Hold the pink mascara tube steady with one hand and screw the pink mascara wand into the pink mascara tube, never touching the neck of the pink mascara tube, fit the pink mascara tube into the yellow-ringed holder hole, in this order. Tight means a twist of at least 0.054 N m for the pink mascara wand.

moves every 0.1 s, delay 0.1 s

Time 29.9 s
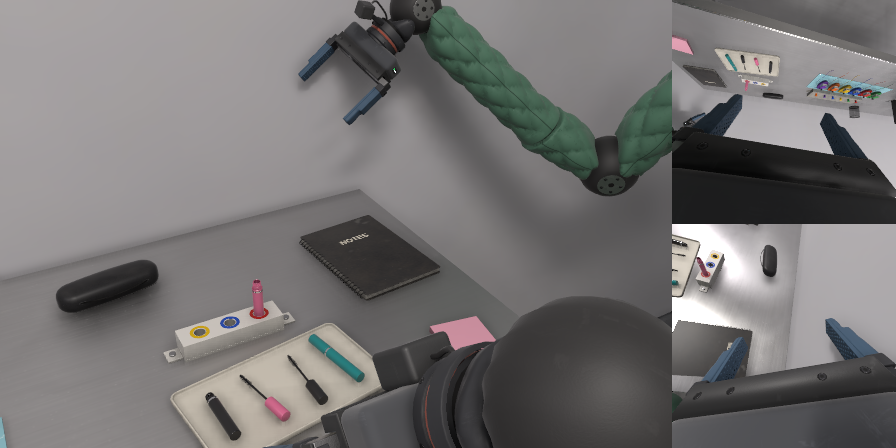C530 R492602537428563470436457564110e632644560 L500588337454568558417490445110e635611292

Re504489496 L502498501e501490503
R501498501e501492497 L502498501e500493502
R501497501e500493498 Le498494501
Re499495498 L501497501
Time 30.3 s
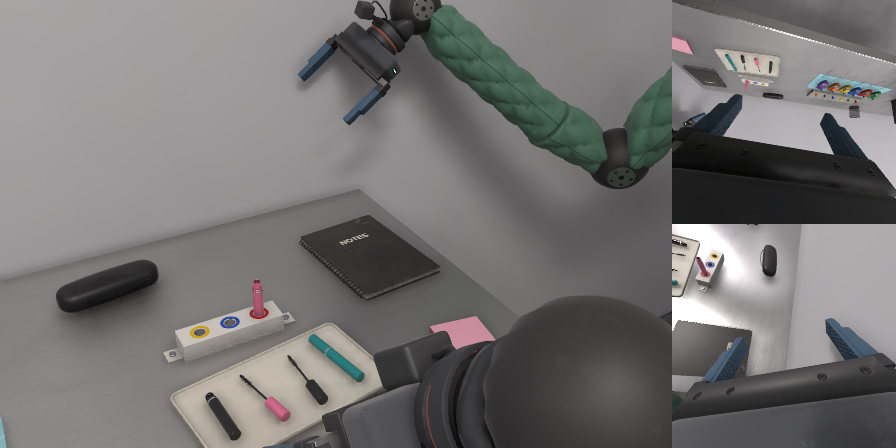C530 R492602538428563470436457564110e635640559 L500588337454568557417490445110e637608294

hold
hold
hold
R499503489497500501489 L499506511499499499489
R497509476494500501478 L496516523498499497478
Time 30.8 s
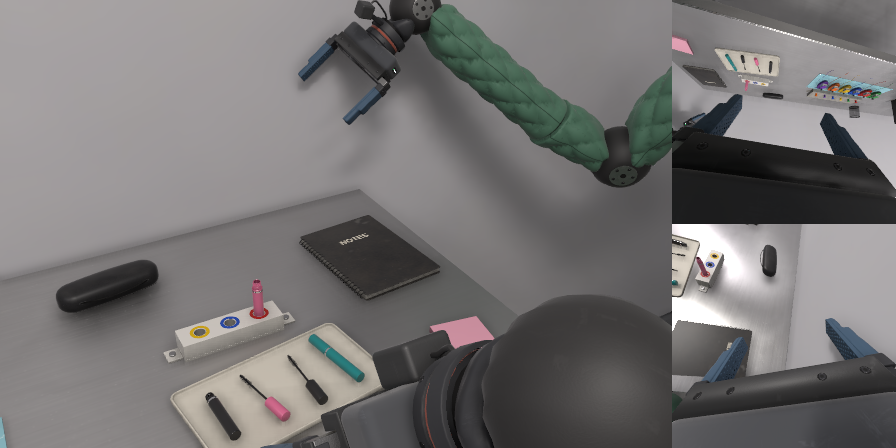C530 R492602538428563470436457564110e636639559 L500588337454568557417490445110e638607294

R495514466492501501500 L494524532496498496500
R494516462490501502473 L493527537496497496489
R494518458490501502500e503511464 L493530540496497496500e482503506
R494518457489501502488e503509464 L493530541496498495489e478504507
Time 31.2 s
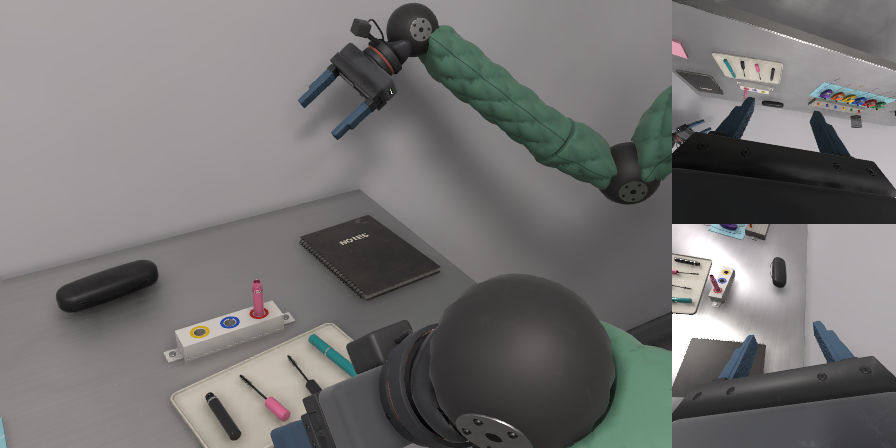C530 R490608524427558463437464569077e637643547 L497598349457573553418492443077e634606294

R493518456489501502500e503508461 L492530543496498495500e475504509
R493519455489501502489e503507459 L492531543495497495488e473505511
R493517456489501502500e503506460 L492531541495497495500e473508514
R493518456489501502489e503505461 L492530541496497495489e472511519
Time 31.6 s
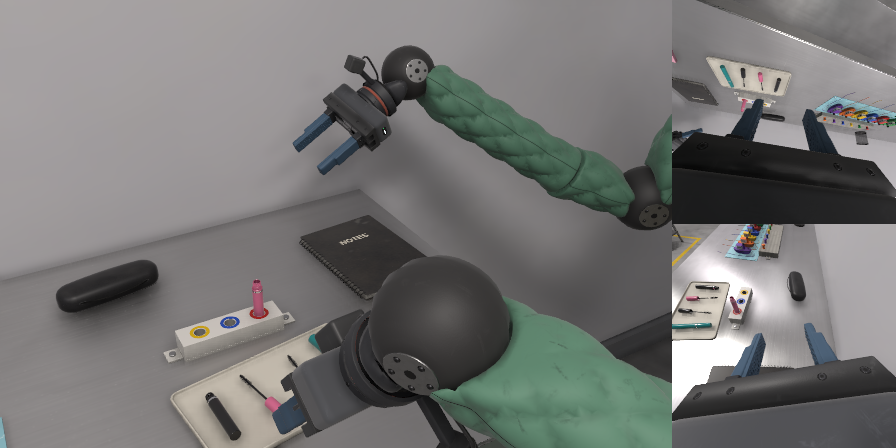C530 R486617504425549455439474575054e640647530 L492613368461580546420495441054e626608298

R493518456489501502500e503503462 L492530542496497495500e472514523
R494519457489501502489e503502463 L492530541496498495489e472515526
R493518457489501502500e502501468 L492531542496498495500e472517529
R493517457489501502500e500500487 L493531542496497495500e473518532
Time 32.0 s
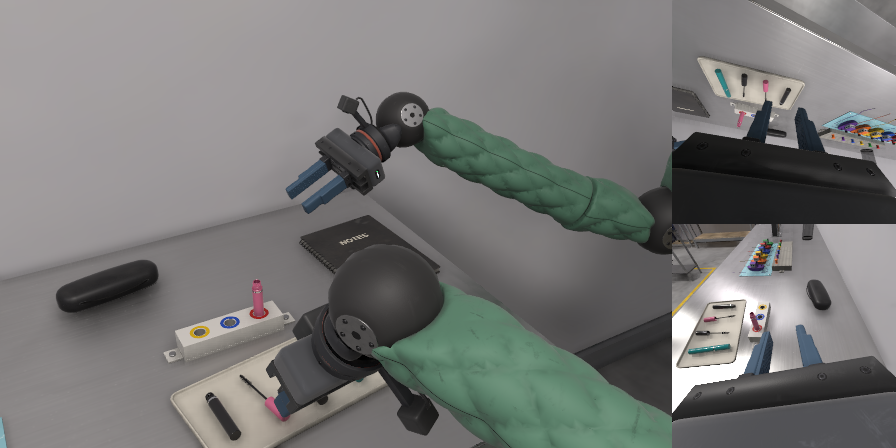C530 R482626485423539449440486579032e643650514 L488627385466585539422498438032e614614307

R494515461490501502500e499499493 L493528538496497496500e476516532
R496514467491501502500e498498495 L494524535496498496500e478514530
R497510473493501501500e496498496 L496519528497498497500e482512526
R498508479495500501500e494498502 L497514521498499498500e486510521
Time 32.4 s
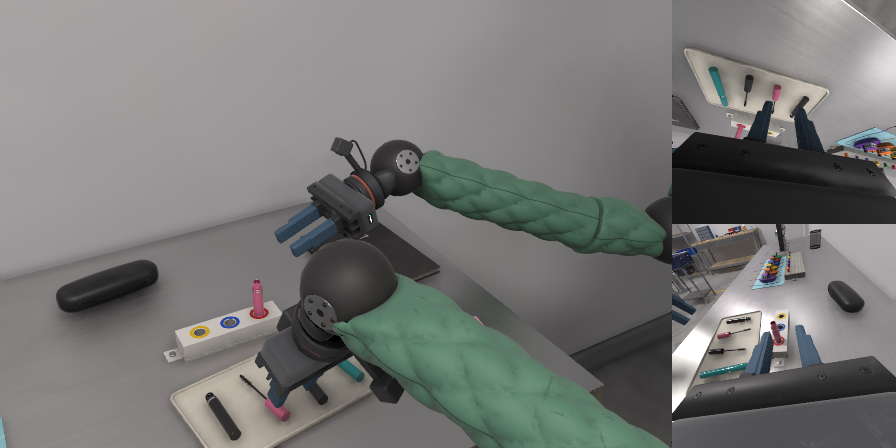C530 R479633467422529445442496581032e644650509 L484641402471590533424500435032e605620319

R500503489497500501500e494498504 L499506511
R501500498e495498503
L502498501
R501498500
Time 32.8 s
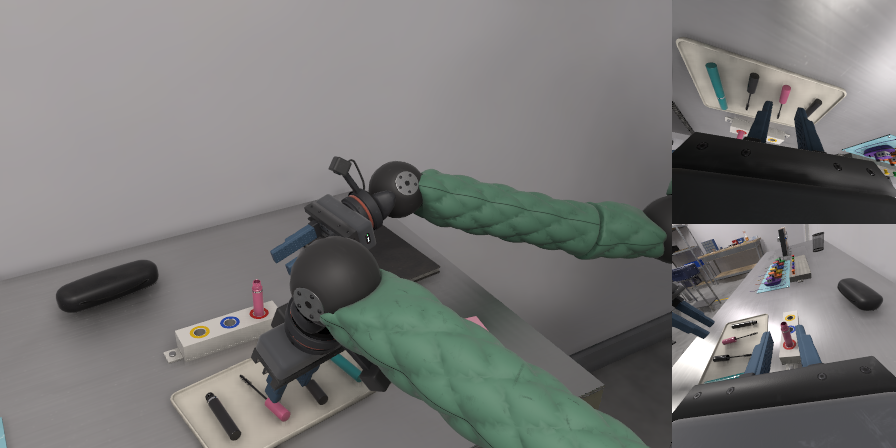C530 R478636461421526444442500582032e644650509 L483645408473591531425500434032e602623324

hold
hold
R501497501
R502496501 L501497500
hold
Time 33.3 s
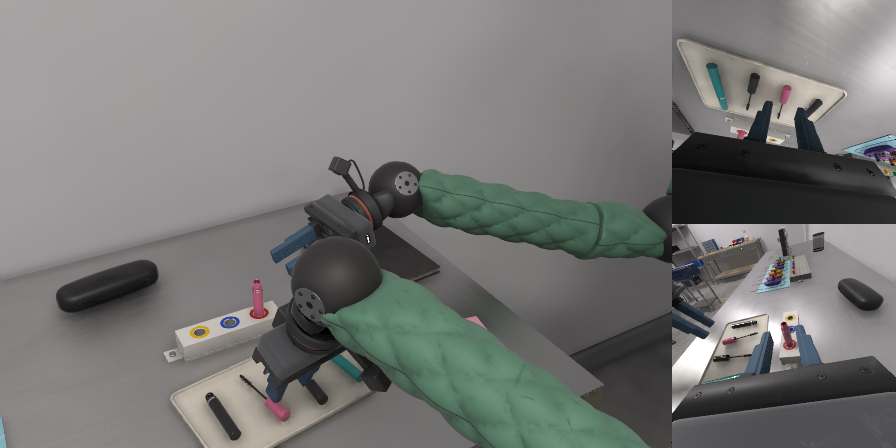C530 R478636461421526444442500582032e644650509 L483645408473591531425500434032e602623324

L502497501
hold
hold
R496507497 L498510503499499499500
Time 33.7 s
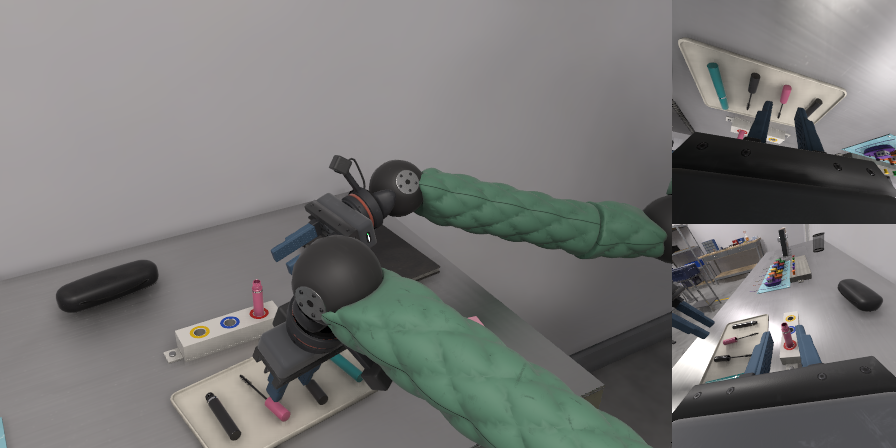C530 R478636461421526444442500582032e644650509 L483645408473591531425500434032e602623324

R490516493 L494520506
R486520490 L493524508
R485520490e481494507 L494520507
R487516490e481493510 L497516506
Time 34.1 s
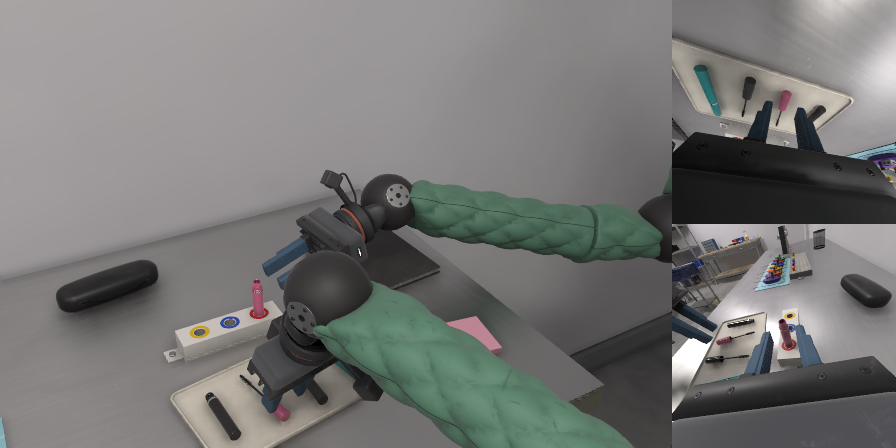C530 R474642458421526444442500582032e641649508 L481652410473592530425500434032e601624327

R489510493 L499511505
R491506493 L500504503
R493504494
hold
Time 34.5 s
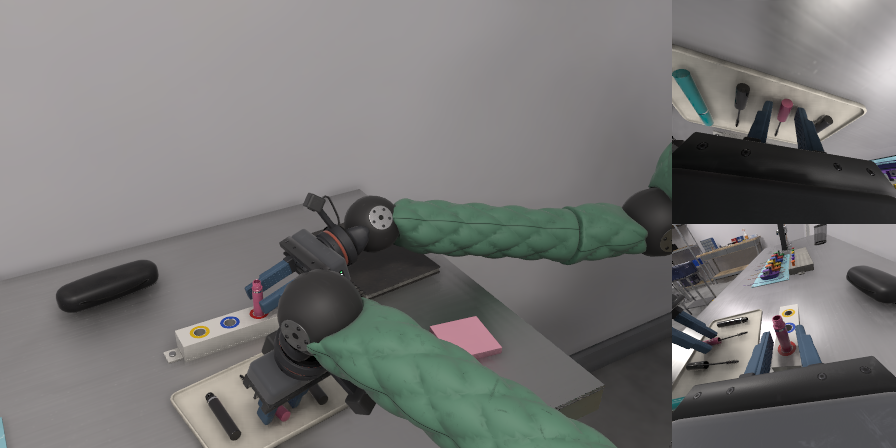C530 R468648454421526444442500582032e635647510 L480658412473592530425500434032e601626330

hold
hold
R501498501500500500494 L501498501500500500494
hold
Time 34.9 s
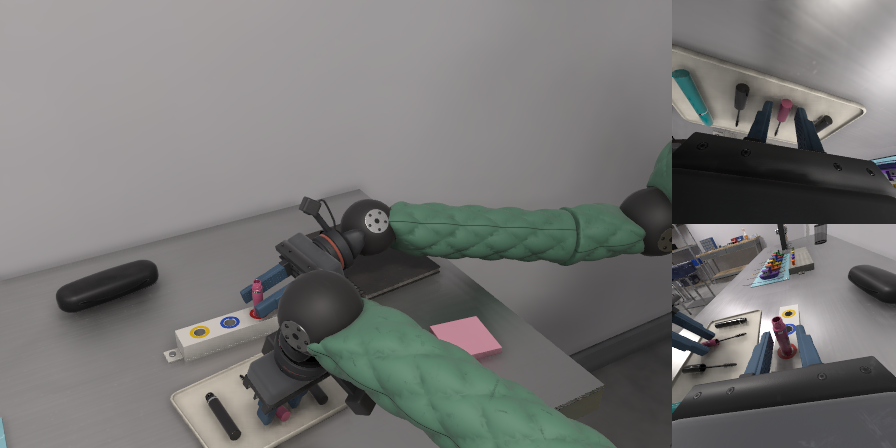C530 R467649453421526444442500582032e634646509 L480658412473591530425500434032e601626330

R501498500
R501499500500500500494 L501498500500500500494
hold
R502498500500500500494 L502498501500500500494
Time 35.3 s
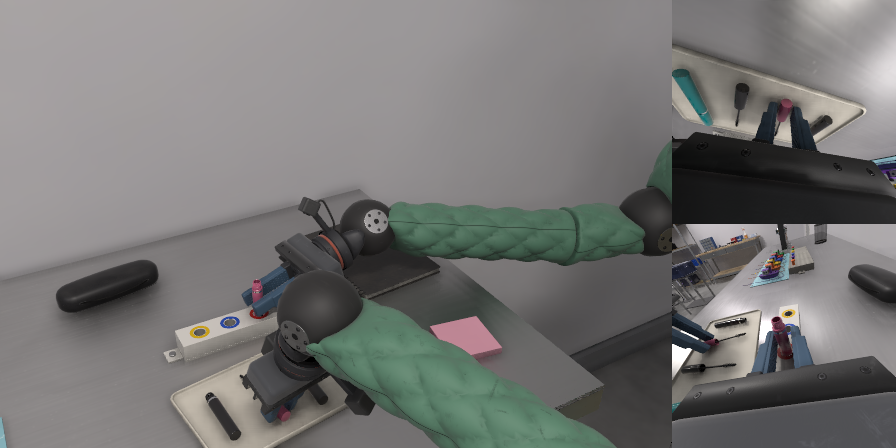C530 R467649453421526444442500582020e634646509 L479658412473592530425500434020e601626330

hold
R501498501500500500495 L501499501500500500495
hold
R501498501500500501495 L501498500500500500495
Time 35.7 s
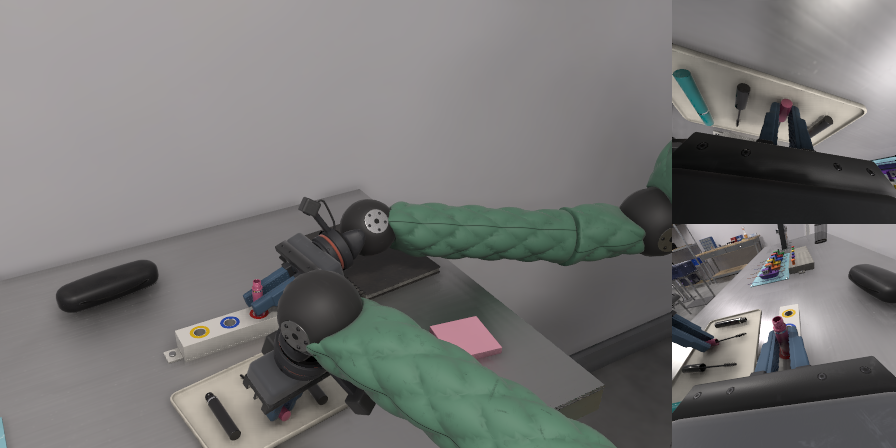C530 R467649453421526444442500582014e634646509 L480658412474592530425500434014e601626330

L501494500
R501498501500500500500 L501485501
L501478501e492498502
L501474501e491497502
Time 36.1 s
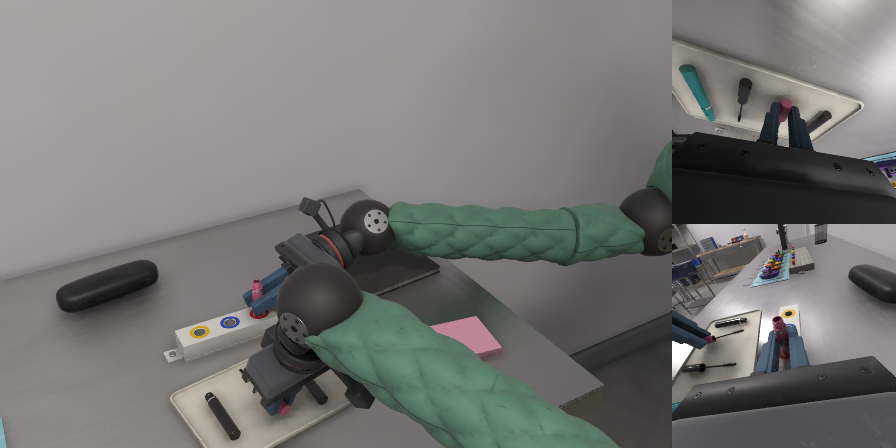C530 R467649453421526444442500582014e634646509 L479655412474592530425501434014e600625329

L501479501e492497502
L501489501
L502497501
hold
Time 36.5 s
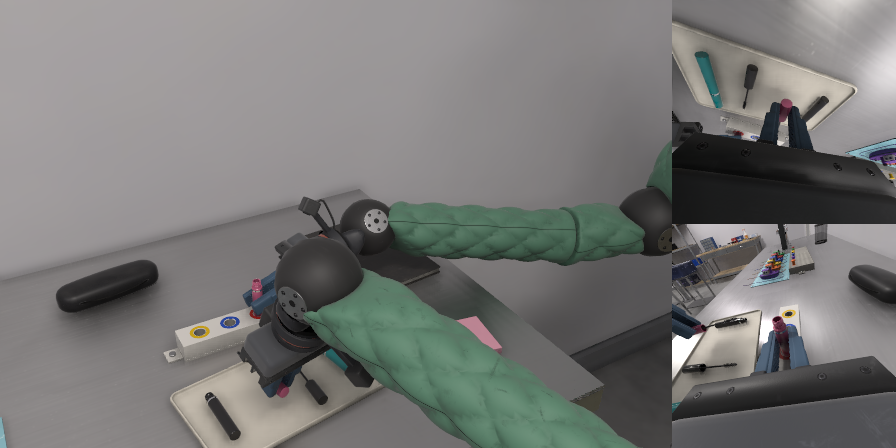C530 R467649453421526444442500582014e634646509 L479648412474592530425501434014e598624329

hold
L501495503500497497500
L501491506502493493500
L500488509503490490500
L500486510503489489500
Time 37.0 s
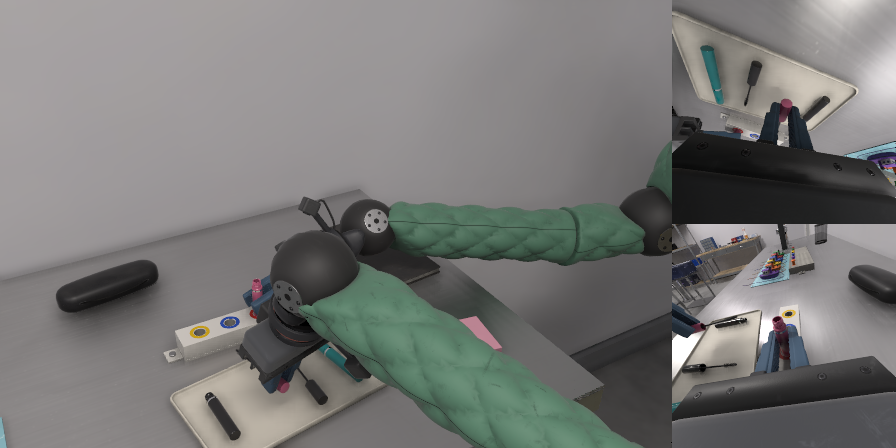C530 R467649453421526444442500582014e634646509 L480647413477592530429505430014e596625331

L500485510503488488500
L500485511504488487500
L500485511504487487500e483504526
L500485512504487487500e483504527
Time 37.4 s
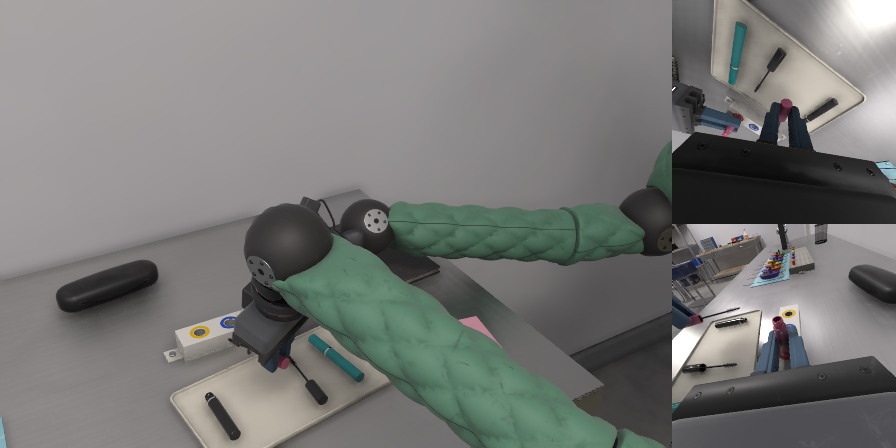C530 R467649453421526444442500582014e634646509 L479641417488594533445521419014e590626339

L501485512504488487500e482499519
L500484512504488487500e479489505
L500485511504488487500e477481494
L500483511504487487500e477478490
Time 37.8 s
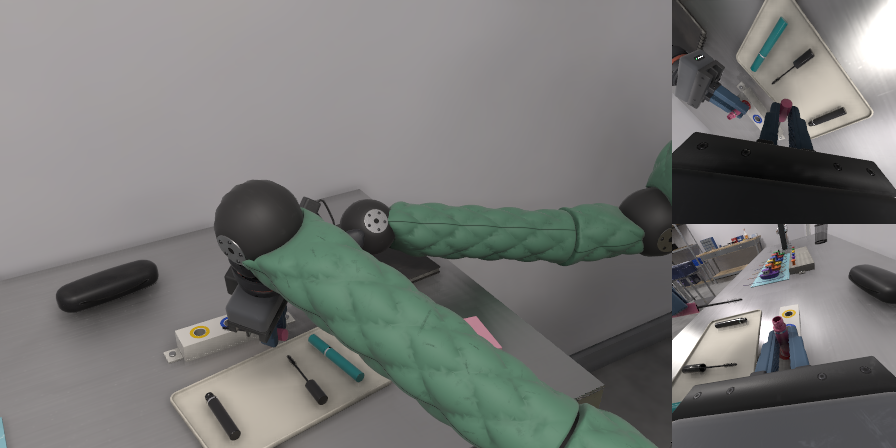C530 R467649453421526444442500582014e634646509 L479636422500593537467535413014e584625345

L500484511504487487500e479482495
L500484512504488487500e481484498
L500484512504488487500e483486501
L499483512504487487500e484486500
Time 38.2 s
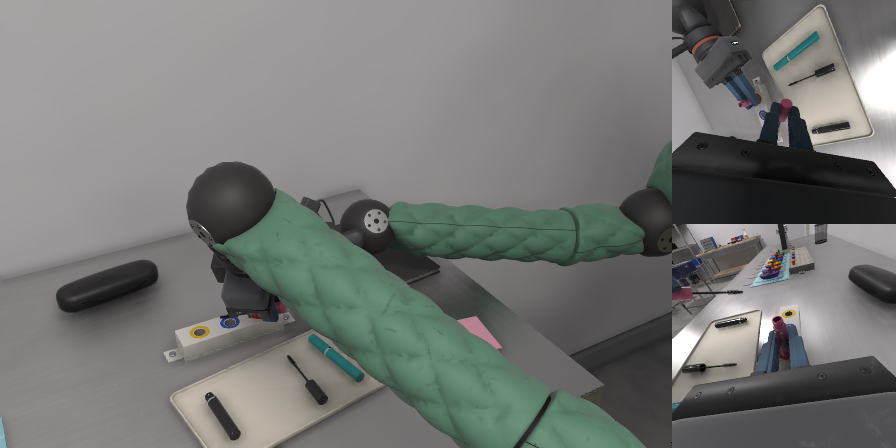C530 R467649453421526444442500582014e634646509 L478630427511589544492545411014e576617341

L500486512504487487500e486488501
L499486512505487487500e489495507
L499488512505487487500
L500490512504488487500
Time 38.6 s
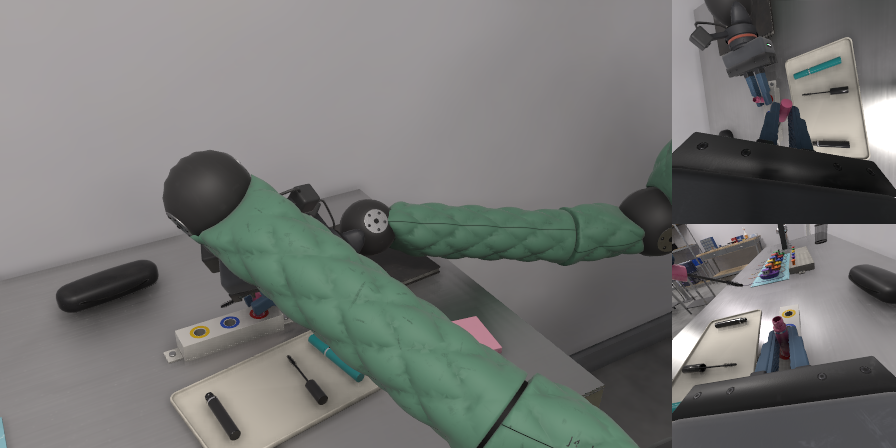C530 R467649453421526444442500582014e634646509 L477624432519583553519549415014e571613341

L500492513504488487500
L499494512504488488500
L499496512504487487500
L499496512504487487500
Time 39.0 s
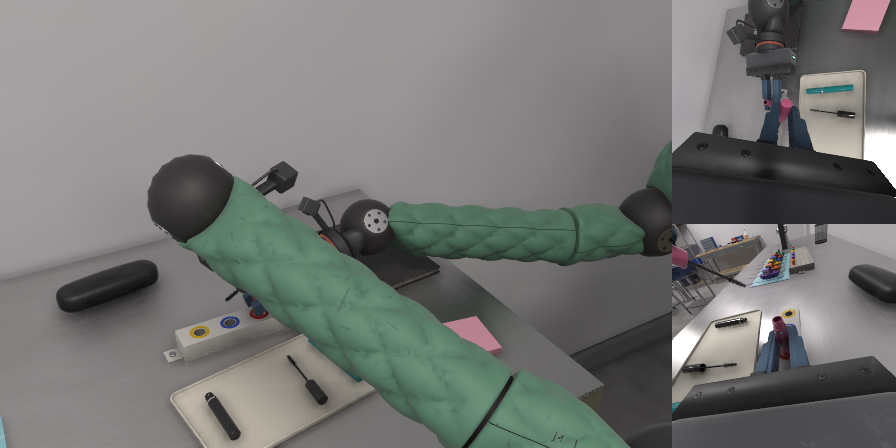C530 R467649453421526444442500582014e634646509 L476621437524575562544548424014e570616347

L498496512504488488500
L498496513504488487500e499509520
L498497513504487487500
L498496513504487487500
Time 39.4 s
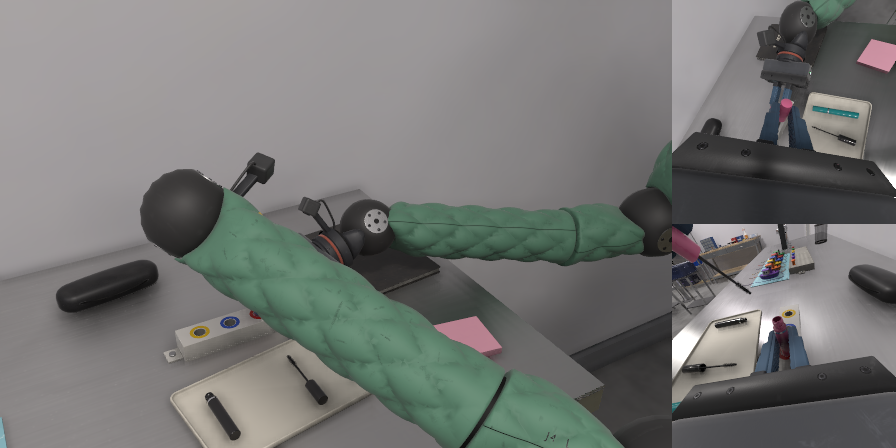C530 R467649453421526444442500582014e634646509 L475620442526566571567541438014e571619353

L498496512504487487500
L498496511504488487500
L498497512504488487500
L497496512504487488500
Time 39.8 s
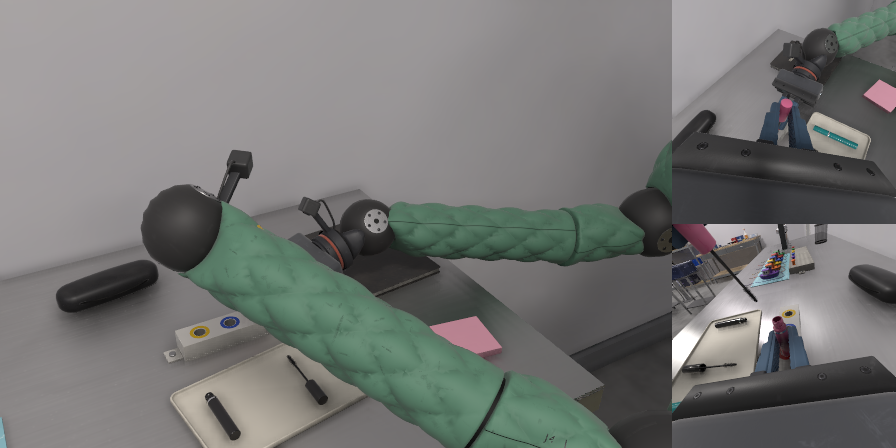C530 R467649453421526444442500582014e634646509 L473619447523556579584529455014e573623358

L497496512504487487500
L498496512504488487500e504508517
L498497511503489489500e504508517
L498497510503490490500
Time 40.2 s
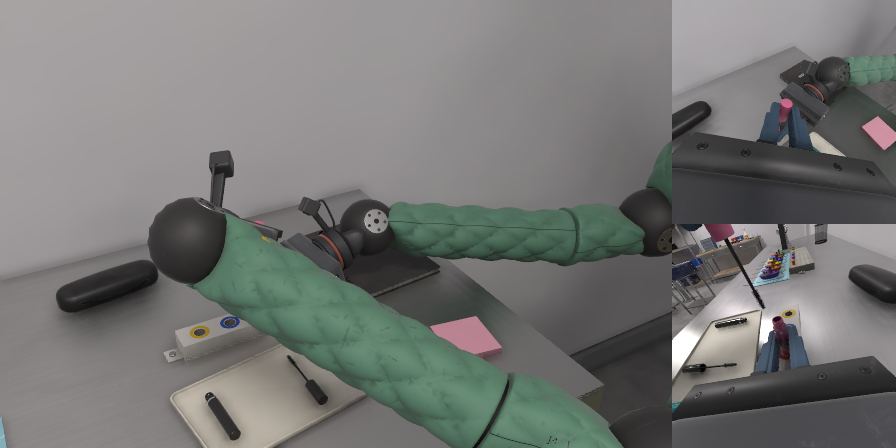C530 R467649453421526444442500582014e634646509 L471618452518547587595513473014e576627363

L498497507503492492500
L499497505502494494500
L500498503
L501498502500499499500
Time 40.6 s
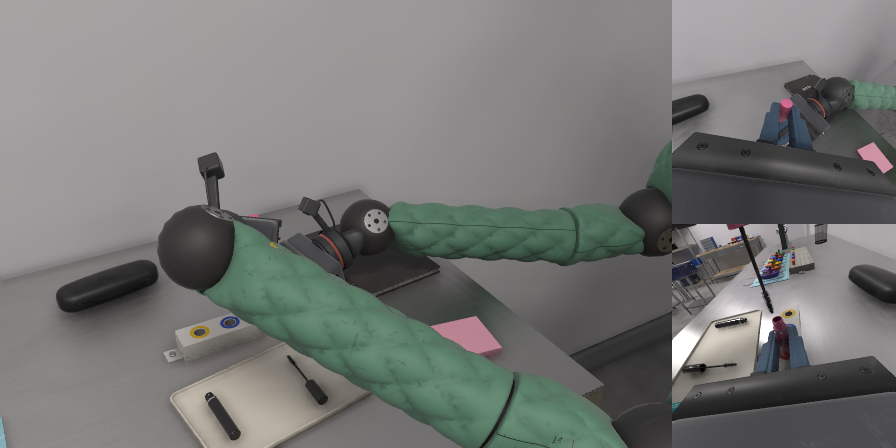C530 R467649453421526444442500582014e634646509 L470617455512541590599501486014e578630367

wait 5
L502498501
hold
hold
hold
L501499501
L500500501
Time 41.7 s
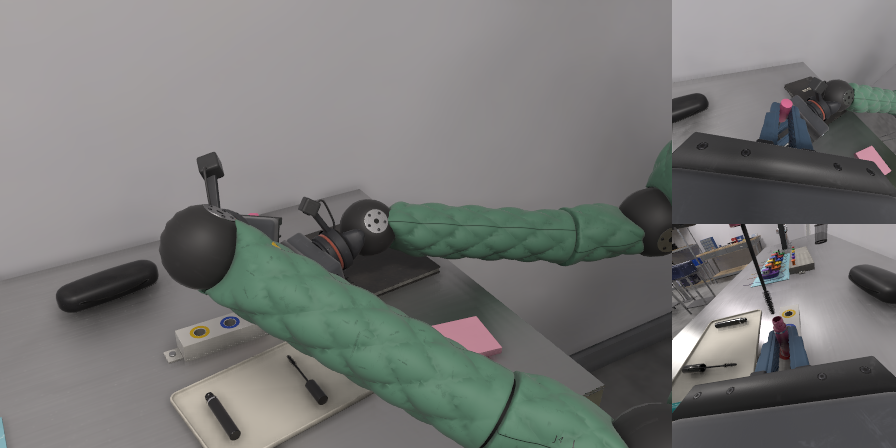C530 R467649453421526444442500582014e634646509 L470617456512541590599500487014e578630367

L500501501
L501502501
L501504501
L501504501
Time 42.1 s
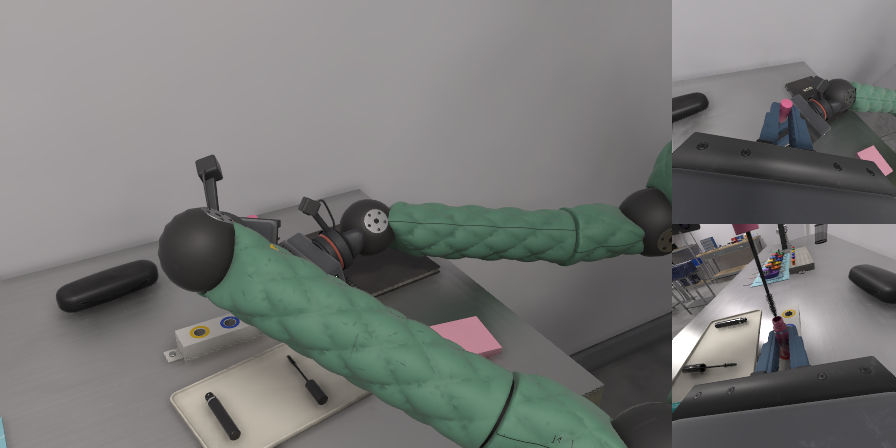C530 R467649453421526444442500582014e634646509 L470618456512541590599500487014e578630367

L501504500
L502504500
L502503501
L501503501
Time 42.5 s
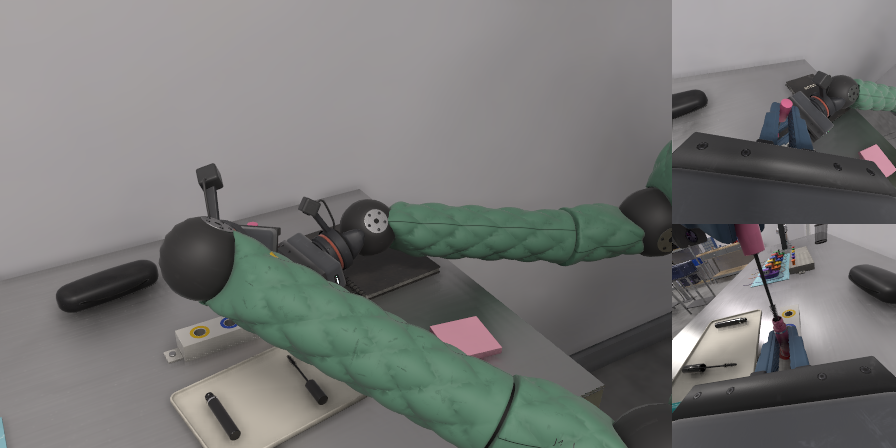C530 R467649453421526444442500582014e634646509 L470621456512541590599500487014e579631367

L501504501
L501504500
L501503500
L501504501
